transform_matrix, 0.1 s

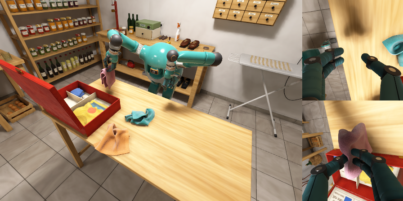R 583 -151 234, 2 -41 -91, 1 91 -41, 5, tips 0 -16 146, 12 4 147, -12 6 148. L 443 262 153, -1 -1 -100, 99 -17 -1, 37, tips 0 27 146, 12 -27 146, -12 -26 147. Base. Camera 1244 566 714, -68 -37 -63, -51 86 5
right matrix: -1.000 0.012 0.020 0.583 0.003 0.910 -0.414 -0.151 -0.023 -0.413 -0.910 0.234; gripper: 0.005; thumb: 0.000 -0.016 0.146; index: 0.012 0.004 0.147; middle: -0.012 0.006 0.148
left matrix: 0.166 0.986 -0.009 0.443 0.986 -0.166 -0.009 0.262 -0.010 -0.007 -1.000 0.153; gripper: 0.037; thumb: 0.000 0.027 0.146; index: 0.012 -0.027 0.146; middle: -0.012 -0.026 0.147
base: 0.000 0.000 0.000

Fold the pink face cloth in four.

right matrix: -0.998 0.032 0.048 0.597 0.010 0.914 -0.406 -0.165 -0.056 -0.405 -0.913 0.246; gripper: 0.000; thumb: 0.000 0.014 0.130; index: 0.012 -0.019 0.134; middle: -0.012 -0.017 0.134
left matrix: 0.166 0.986 -0.009 0.443 0.986 -0.166 -0.008 0.262 -0.010 -0.007 -1.000 0.153; index: 0.012 -0.026 0.146; middle: -0.012 -0.027 0.146
